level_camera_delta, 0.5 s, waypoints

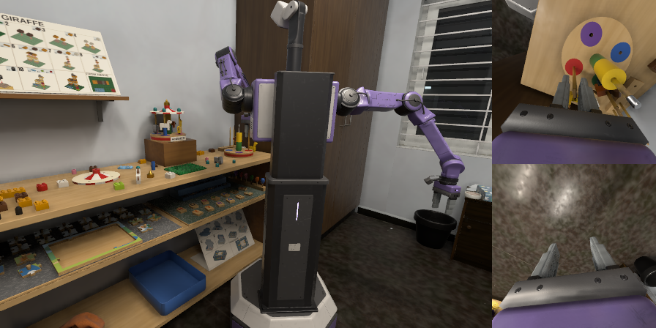R 925 468 1101, 0 100 0, -13 0 99, 60. L 25 214 1577, -1 100 0, -90 0 43, 20. Base. Camera 1120, 1 24 97, 100 -3 0

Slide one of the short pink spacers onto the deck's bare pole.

R500500500 L500467496498499501500 B500500500
